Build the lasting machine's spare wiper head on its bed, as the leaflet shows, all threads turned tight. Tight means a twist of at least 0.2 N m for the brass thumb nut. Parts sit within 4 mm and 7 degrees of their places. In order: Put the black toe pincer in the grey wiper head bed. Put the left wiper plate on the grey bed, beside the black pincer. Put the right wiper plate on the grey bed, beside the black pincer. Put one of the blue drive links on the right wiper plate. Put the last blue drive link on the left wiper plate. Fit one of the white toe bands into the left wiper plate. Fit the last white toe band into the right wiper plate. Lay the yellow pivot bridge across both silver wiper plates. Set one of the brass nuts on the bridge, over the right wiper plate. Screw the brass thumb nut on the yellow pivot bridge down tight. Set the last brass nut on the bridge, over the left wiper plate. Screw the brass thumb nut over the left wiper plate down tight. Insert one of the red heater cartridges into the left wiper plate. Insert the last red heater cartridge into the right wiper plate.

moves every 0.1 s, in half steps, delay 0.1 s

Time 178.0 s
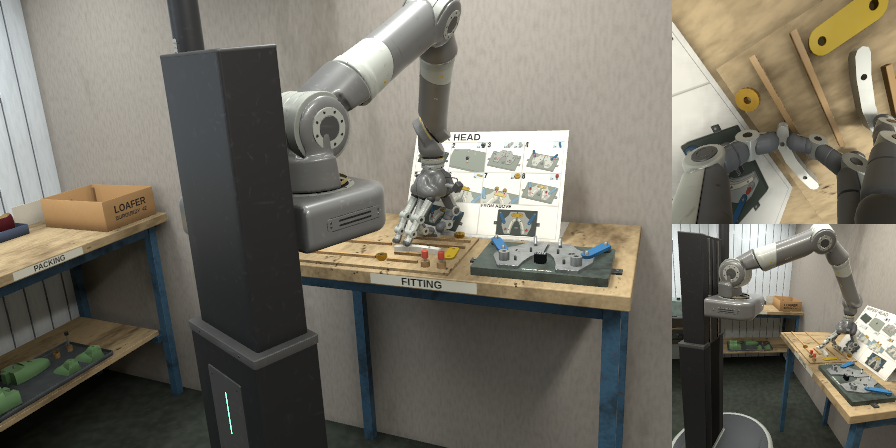C516 R556627649499600499415498448008t500482658i530616664m500513660r470603673e548491577

R501482498
R500464500i500492505
R501448498501504498500i500494504r500499500
R504442490501524498500i500494503
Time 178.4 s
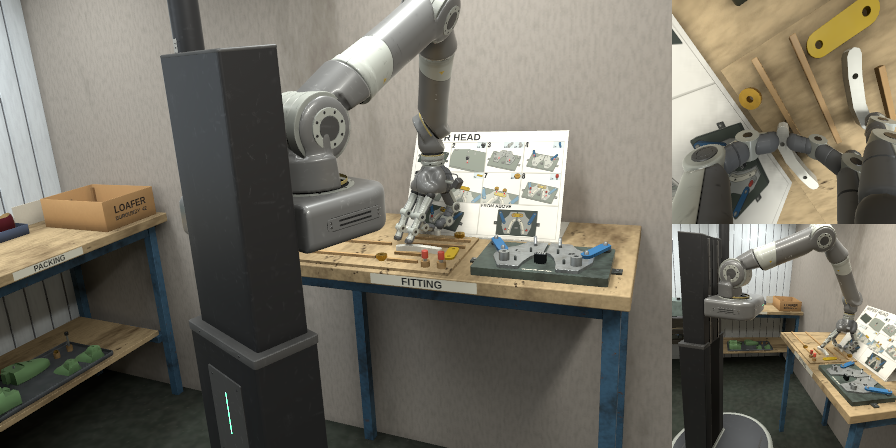C516 R556621649499600500414499448008t500482659i530608670m500513660r470601674e547486574

R507444481500546500500i500494503r500499500
R513460473500558500500r500497501
R514478471500562500500i500495502r500496501
R512492470499564502500i500495502r500496501
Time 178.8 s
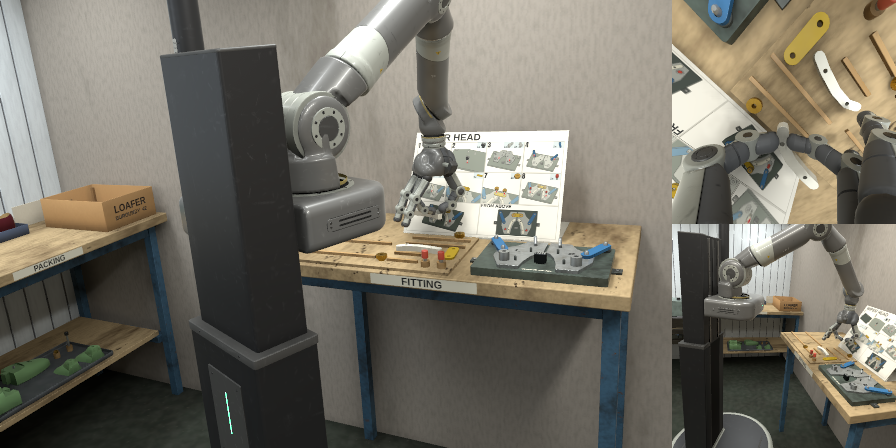C516 R558611644500600500402500482008t500482659i530601673m500513660r470598675e543477570

R514496471499564502500i500495502r500498501
R514498471498562499500
R514498471500564500500
R513498473500564500500
